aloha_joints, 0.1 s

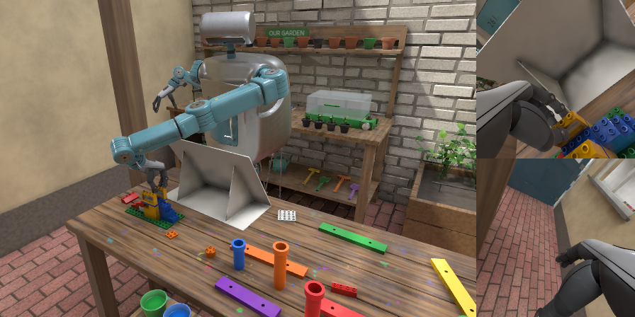R joints -49 19 92 121 86 -83 -28, 97 -580 216, 0 0 -100, 97 -26 0, 96, tips 15 -12 123, 21 106 124, 4 106 125. L joints 82 -9 -93 12 113 -106 -140, 497 69 109, -5 -3 -100, 95 32 -6, 9, tips 15 -33 124, 31 -56 125, 6 -58 124. Torso joints 292. Base. Camera 921 1029 654, -59 -70 -40, -76 65 -2
[1.436, -0.156, -1.617, 0.202, 1.978, -1.852, -2.443, 0.09, 0.015, -0.033, 0.124, 0.031, -0.056, 0.125, 0.006, -0.058, 0.124, -0.856, 0.325, 1.598, 2.106, 1.494, -1.454, -0.493, 1.00, 0.015, -0.012, 0.123, 0.021, 0.106, 0.124, 0.004, 0.106, 0.125, 0.292, 0.000, 0.000, 0.000]

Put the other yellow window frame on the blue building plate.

[1.421, -0.155, -1.521, 0.205, 1.877, -1.859, -2.443, 0.00, 0.017, -0.053, 0.116, 0.024, -0.048, 0.122, 0.005, -0.049, 0.120, -0.855, 0.326, 1.596, 2.106, 1.493, -1.454, -0.492, 1.00, 0.015, -0.012, 0.123, 0.021, 0.106, 0.124, 0.004, 0.106, 0.125, 0.292, 0.000, 0.000, 0.000]
